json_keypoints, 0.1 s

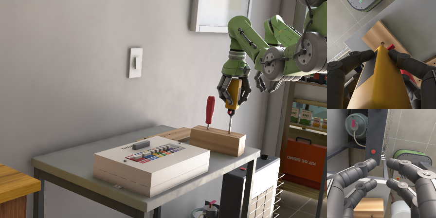R 439 -373 1050, 0 0 -100, -98 -18 0, 14, tips 19 -15 146, 18 15 147, -18 15 147, -18 -16 147. L 437 -71 1033, 0 -3 -100, 60 80 -3, 19, tips 20 17 145, 18 -18 145, -18 -17 145, -18 18 145. Base. Camera -272 1338 1313, 57 -79 -21, -80 -59 8
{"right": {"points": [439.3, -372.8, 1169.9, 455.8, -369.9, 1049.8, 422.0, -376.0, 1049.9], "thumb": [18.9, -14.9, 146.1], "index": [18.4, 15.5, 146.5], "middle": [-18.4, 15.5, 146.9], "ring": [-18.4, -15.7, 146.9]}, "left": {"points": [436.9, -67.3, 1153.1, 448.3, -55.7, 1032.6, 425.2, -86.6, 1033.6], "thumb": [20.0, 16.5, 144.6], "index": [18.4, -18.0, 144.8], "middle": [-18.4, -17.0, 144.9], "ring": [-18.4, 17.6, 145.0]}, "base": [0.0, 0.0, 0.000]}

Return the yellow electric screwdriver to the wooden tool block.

{"right": {"points": [439.5, -372.5, 1170.0, 455.8, -369.7, 1049.9, 422.2, -375.7, 1050.1], "thumb": [18.9, -14.9, 145.9], "index": [18.4, 14.8, 146.3], "middle": [-18.4, 15.9, 146.6], "ring": [-18.4, -15.5, 146.9]}, "left": {"points": [436.9, -67.2, 1127.4, 444.1, -61.5, 1007.1, 429.9, -80.7, 1007.7], "thumb": [18.0, -10.8, 129.4], "index": [18.4, 22.9, 118.9], "middle": [-16.4, 23.1, 118.9], "ring": [-18.4, -23.4, 119.0]}, "base": [-0.2, 0.0, 0.000]}
